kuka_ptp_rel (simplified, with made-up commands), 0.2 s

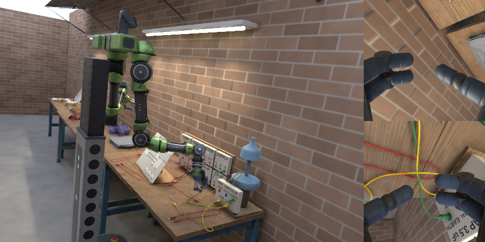R joints 29 0 89 -31 -91 -51, 425 -485 123, 35 -15 -92, 84 49 23, 24, tips 0 -21 129, 12 20 130, -12 20 130. L joints 58 -4 140 0 -105 -91, 354 496 425, 75 0 -66, -47 69 -55, 24, tips 0 21 130, 12 -20 131, -12 -20 131. Torso joints 822. Base. Camera -549 -1655 808, 54 82 -19, 84 -52 13

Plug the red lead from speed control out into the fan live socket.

R: PTP_REL {A1 0.67, A2 -0.11, A3 0.09, A4 0.23, A5 0.41, A6 -0.54}
L: PTP_REL {A1 0.15, A2 -0.56, A3 1.06, A4 0.11, A5 -0.25, A6 -0.09}
L: GRIP(23.9)
SET_base({forward 21.3, left 27.6, turn_left -0.12})
